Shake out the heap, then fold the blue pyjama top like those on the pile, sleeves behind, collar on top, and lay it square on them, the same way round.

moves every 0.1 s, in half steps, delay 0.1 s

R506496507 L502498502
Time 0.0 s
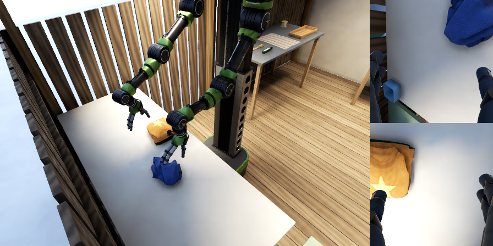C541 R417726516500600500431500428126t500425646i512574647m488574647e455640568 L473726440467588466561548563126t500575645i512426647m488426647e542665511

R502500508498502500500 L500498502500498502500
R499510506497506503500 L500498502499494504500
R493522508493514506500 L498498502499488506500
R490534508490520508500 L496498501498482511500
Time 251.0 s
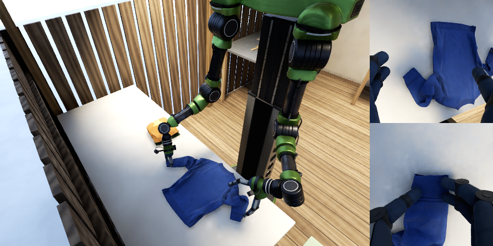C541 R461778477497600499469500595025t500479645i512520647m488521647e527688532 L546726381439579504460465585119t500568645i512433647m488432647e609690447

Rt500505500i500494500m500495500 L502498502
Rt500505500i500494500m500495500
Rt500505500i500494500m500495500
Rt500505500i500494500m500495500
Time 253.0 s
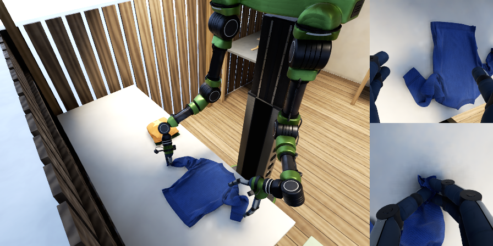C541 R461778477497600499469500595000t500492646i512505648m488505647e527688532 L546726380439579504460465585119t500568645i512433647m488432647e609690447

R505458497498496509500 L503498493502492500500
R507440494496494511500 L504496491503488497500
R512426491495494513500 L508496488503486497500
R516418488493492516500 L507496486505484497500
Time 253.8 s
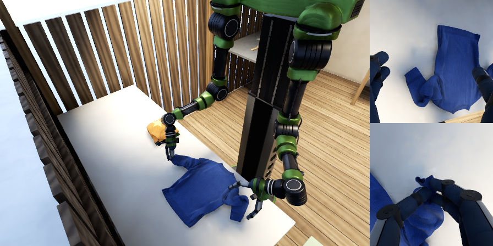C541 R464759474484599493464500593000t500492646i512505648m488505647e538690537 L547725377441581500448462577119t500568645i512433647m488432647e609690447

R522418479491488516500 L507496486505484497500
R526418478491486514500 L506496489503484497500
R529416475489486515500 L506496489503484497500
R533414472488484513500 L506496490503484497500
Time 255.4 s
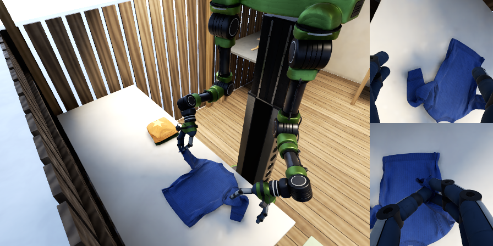C541 R486719450467586462434507575000t500492646i512505648m488505647e550689547 L551724369447584490425459552119t500568645i512433647m488432647e610690450

R555498433491478496500 L508496488506484499500
R559498430491478496500 L508496488506482499500
R556498429491478496500 L508494488506482499500
R556498429491476496500 L506494490506482501500
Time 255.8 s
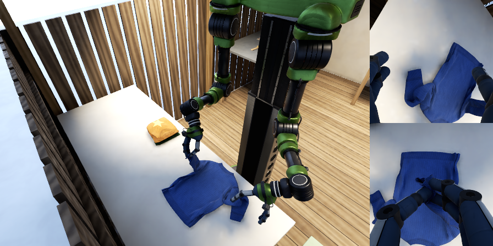C541 R494719440472585456427511568000t500492646i512505648m488505647e547690545 L552723367449585488421458544119t500568645i512433647m488432647e610690450

R553500431490476494500 L506494490506482501500
R549500432490478494500 L504496491508484500500
R546508437492478491500 L504494491508484498500
R544514437492480490500 L503494493506486499500
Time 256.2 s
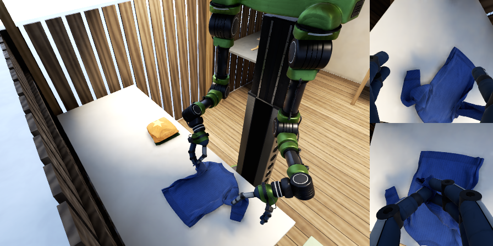C541 R503719428481583448419517556000t500492646i512505648m488505647e543690540 L553723365450586487417457534119t500568645i512433647m488432647e610690451

R542528440493480487500 L503492493506486499500
R539538443493480487500 L503492495504486499500
R537550443494480489500 L503490495506486499500
R533560446496482489500 L503490495506486499500
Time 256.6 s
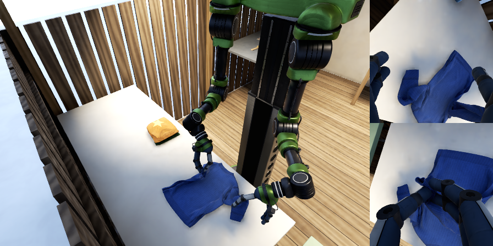C541 R510723418492582444415524547000t500492646i512505648m488505647e540689534 L553722363452586486414456526119t500568645i512433647m488432647e610690451

R532564448496482489500 L501490496506486501500
R527562453496484489500 L501492496504488501500
R521554463496486491500 L502492498504490499500
R516542472496490493500 L500494500502492500500
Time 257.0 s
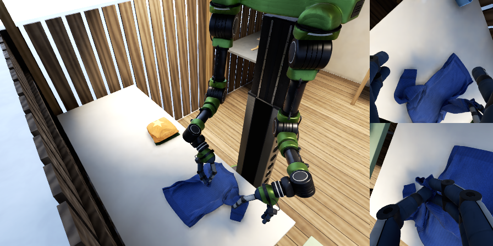C541 R514733409503581442412530538000t500492646i512505648m488505647e537688527 L553720362453587485412456518119t500568645i512433647m488432647e610690452

hold
R507512494498496498500
hold
hold
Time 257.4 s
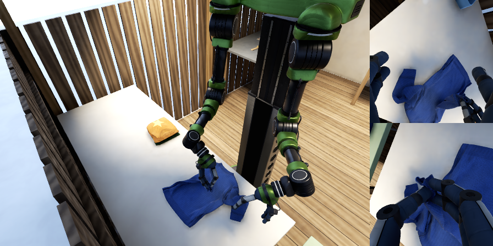C541 R516737406507580441412532534000t500492646i512505648m488505647e535688523 L553720362454587484412456516119t500568645i512433647m488432647e610690452

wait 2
R500504498
R500510492500498500500
R501520484500498498500
R501528477500496498500
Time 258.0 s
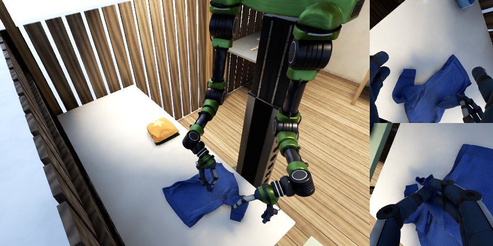C541 R516738406507580441412532534000t500492646i512505648m488505647e534687522 L553720362454587484412456516119t500568645i512433647m488432647e610690452

R500534471497496497500
R499538467498494498500
R495542468497494497500
R491544469498494498500
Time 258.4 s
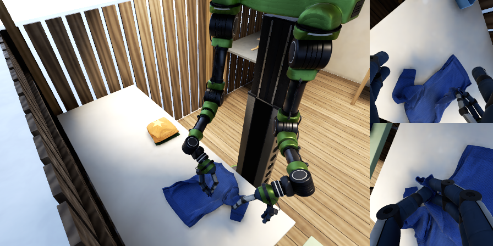C541 R516743401509580440411534532000t500492646i512505648m488505647e532686516 L553720362454587484412456516119t500568645i512433647m488432647e610690452

R490546472496496499500
R486546474496498501500
R487548476495498503500
R485546479493500506500
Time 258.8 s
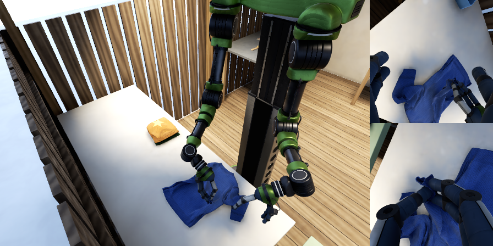C541 R515750396512579439411535529000t500492646i512505648m488505647e528683508 L553720362454587484412456516119t500568645i512433647m488432647e610690452

R485546479
R486542483495500503500
R486534485495500503500
R490526490
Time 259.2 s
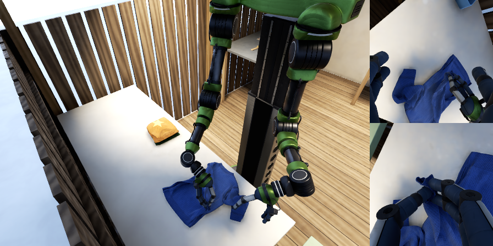C541 R512758392510577437410534527000t500492646i512505648m488505647e524679501 L553720362454587484412456516119t500568645i512433647m488432647e610690452

R493516495
hold
hold
hold
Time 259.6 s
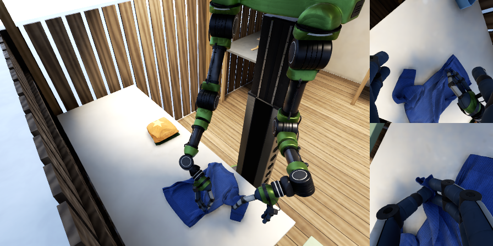C541 R511761391509576435410534527000t500492646i512505648m488505647e521675495 L553720362454587484412456516119t500568645i512433647m488432647e610690452

hold
hold
R493498506500502502500 L500498502
R486498509501506504500
R472496514504512507500
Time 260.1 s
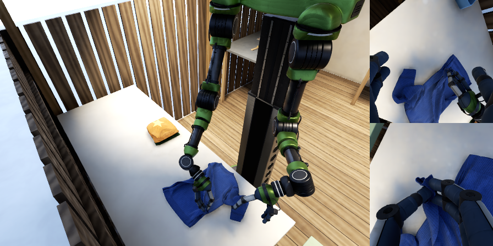C541 R511761391509576436410534527000t500492646i512505648m488505647e521675495 L553720362454587484412456516119t500568645i512433647m488432647e610690452

R463496518504518509500
R454496524507522513500
R449498527507524515500
R445498530507526515500
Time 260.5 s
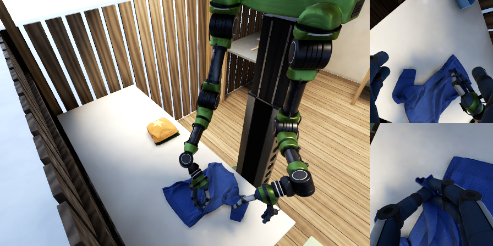C541 R505761393499578437411528536000t500492646i512505648m488505647e523678500 L553720362454587484412456516119t500568645i512433647m488432647e610690452

R446496532507526515500
R448496534507526515500
R451498537510526516500
R449502540510526516500
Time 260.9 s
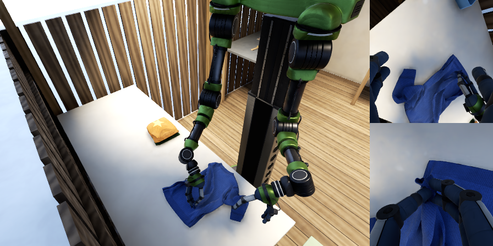C541 R496761398485580442415519549000t500492646i512505648m488505647e526682507 L553720362454587484412456516119t500568645i512433647m488432647e610690452

R450506542510526516500
R450512544509526514500
R450516542509528514500
R454520541509528514500
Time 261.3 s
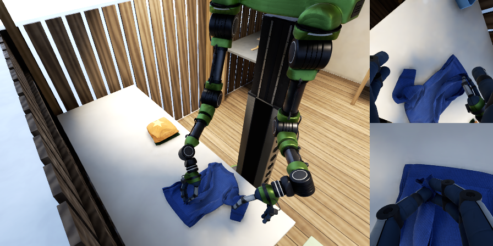C541 R488762404471581450421509561000t500492646i512505648m488505647e528684512 L553720362454587484412456516119t500568645i512433647m488432647e610690452

R457522536509526514500
R462526533509524512500
R466532530508522510500
R471540527508518509500
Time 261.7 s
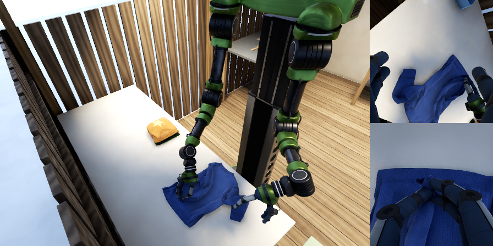C541 R480766409458581459430501572000t500493646i512505648m488504647e529685514 L553720362454587484412456516119t500568645i512433647m488432647e610690452

R474542524508516507500
R481540518505512505500
R486532513505510505500
hold
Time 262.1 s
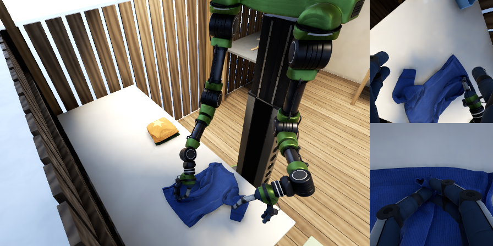C541 R476773413453581465437496577000t500493646i512505648m488504647e528684512 L553720362454587484412456516119t500568645i512433647m488432647e610690452

R497510505
hold
hold
hold
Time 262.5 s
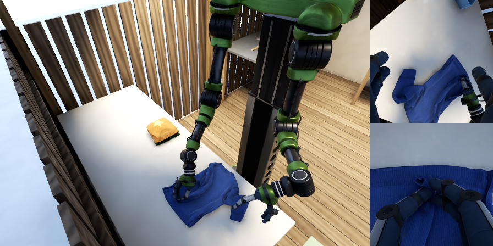C541 R476775413451581467438494578000t500493646i512505648m488504647e527683511 L553720362454587484412456516119t500568645i512433647m488432647e610690452

Rt500525485i500479488m500482490
Rt500515491i500488493m500491494
Rt500496498i500507498m500509499
Rt500482500i500520499m500519500
Rt500479501i500520500m500522501
R501498504t500482501i500518500
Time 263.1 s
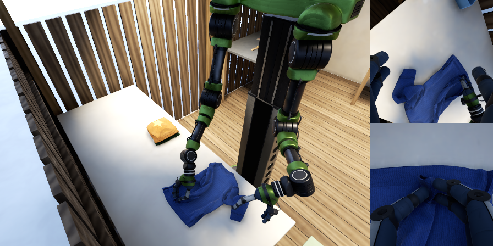C541 R476775413451581467438494578015t500483645i512515646m488515646e527683510 L553720362454587484412456516119t500568645i512433647m488432647e610690452

Rt500493500i500508500m500508500
Ri500503500m500502500
hold
hold
R501484504499502496500
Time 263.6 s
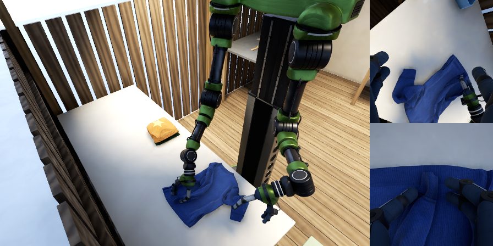C541 R476775414451581467438494578038t500472645i512527646m488527647e527683511 L553720362454587484412456516119t500568645i512433647m488432647e610690452

R499468506498506492500
R498448511499508488500
R497436515499512484500
R496436517500520482500
